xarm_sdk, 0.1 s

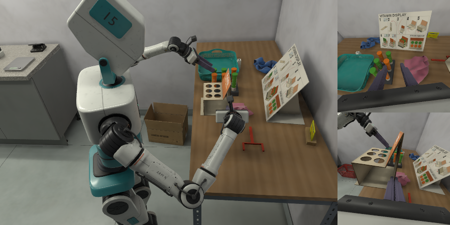R 560 -17 199, 32 85 -42, 94 -34 2, 2. L 603 329 224, 76 -9 -64, -12 -99 0, 48. Base. Camera 120 -895 966, 14 77 -63, 97 -23 -8
right.set_servo_cartesian([559.9, -17.3, 199.1, 177.8, -64.9, 71.9])
right.set_gripper_position(12)
left.set_servo_cartesian([602.9, 329.2, 224.4, 179.7, -50.1, -6.7])
left.set_gripper_position(317)
base.move(0.0, 0.0, 0.0)

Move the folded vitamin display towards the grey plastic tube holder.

right.set_servo_cartesian([560.6, -15.2, 172.0, 177.8, -65.1, 71.9])
right.set_gripper_position(0)
base.move(0.0, -0.1, 0.0)
